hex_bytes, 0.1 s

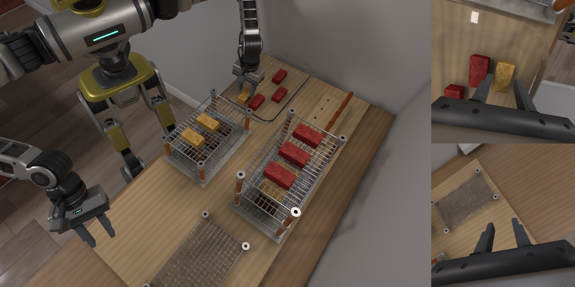R -281 641 140, 25 87 -44, -87 0 -49, 36. L 110 766 721, 0 100 0, -79 0 62, 44. Base. Camera 828, -1 85 53, 100 1 0

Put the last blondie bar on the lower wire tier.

800800800800800800AC57FF80185880080080098C800800800
